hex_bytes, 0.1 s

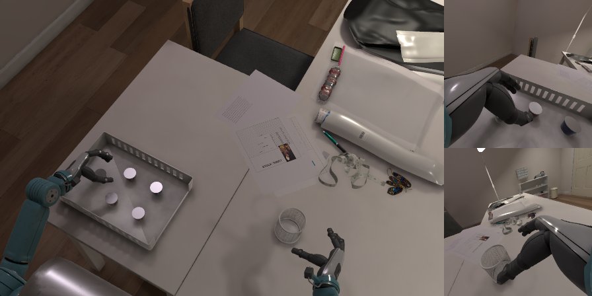R 309 1160 399, -38 55 74, 89 0 46, 96, tips 15 -12 123, 21 106 124, 4 106 125. L -292 1215 642, 77 62 15, 19 0 -98, 60, tips 15 -10 124, 21 -84 125, 4 -84 125. Camera 1303, 4 86 51, 100 -5 0

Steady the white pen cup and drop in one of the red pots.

7C77FA8458007E3802000800800800800800800800800800800800800800800800608800800800800800800800800800
